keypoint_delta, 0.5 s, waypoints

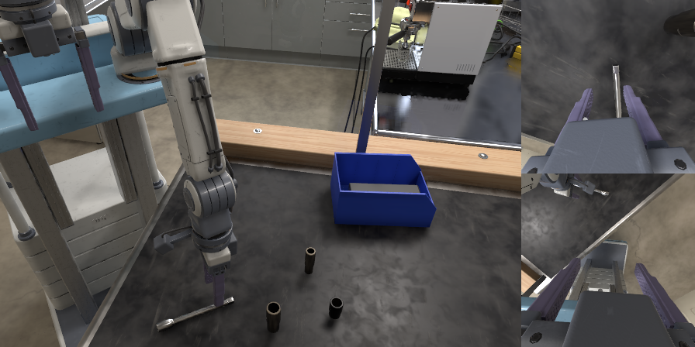R -282 301 504, 0 100 0, -84 0 -55, 80. L -94 662 454, -5 100 -2, 40 0 -91, 44. Camera 705, 0 64 77, 100 1 0

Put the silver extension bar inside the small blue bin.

L462516469499499501498499500
